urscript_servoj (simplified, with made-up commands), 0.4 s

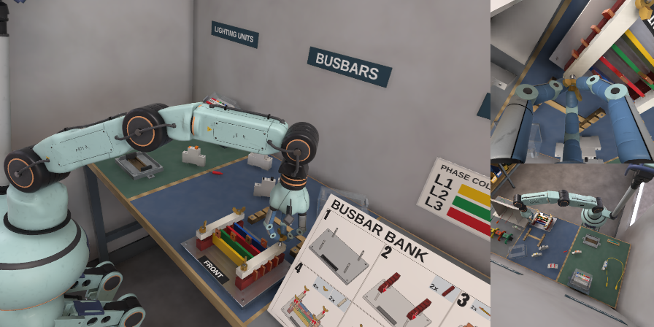R joints 58 50 35 10 89 -157, 353 -555 106, 0 0 -100, -16 99 0, 10, tips 0 -14 146, 14 6 147, -9 4 147. Torso joints 152. Base. Camera -172 -923 654, 61 61 -50, 74 -66 9
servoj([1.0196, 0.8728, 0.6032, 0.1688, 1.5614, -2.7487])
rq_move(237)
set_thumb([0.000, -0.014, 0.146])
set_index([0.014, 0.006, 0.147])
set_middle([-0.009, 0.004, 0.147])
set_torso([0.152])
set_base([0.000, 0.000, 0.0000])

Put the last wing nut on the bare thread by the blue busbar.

servoj([1.0212, 0.9019, 0.5643, 0.1803, 1.5876, -2.7483])
rq_move(255)
set_thumb([0.000, -0.003, 0.141])
set_index([-0.001, -0.003, 0.138])
set_middle([0.003, -0.003, 0.139])
set_base([0.000, 0.000, -0.0003])
